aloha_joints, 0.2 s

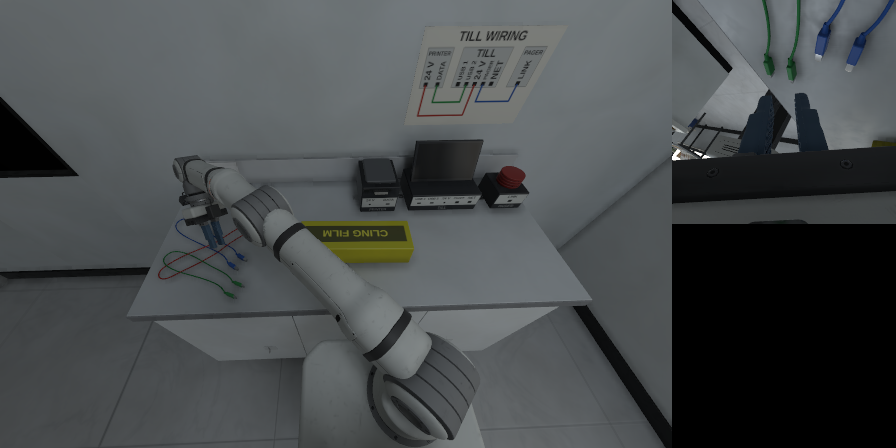R joints -46 72 36 17 107 158, 454 499 913, -58 -21 -79, 78 -43 -46, 18. Torso joints 505. Base. Head -1 50. Camera 1 148 1532, 64 -2 -77, -3 -100 0
[-0.807, 1.250, 0.630, 0.290, 1.860, 2.757, 0.17, 0.505, 0.000, 0.000, 0.000, -0.025, 0.874]

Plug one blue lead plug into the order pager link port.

[-0.806, 1.246, 0.631, 0.290, 1.863, 2.757, 0.17, 0.477, 0.000, 0.000, 0.000, -0.025, 0.874]
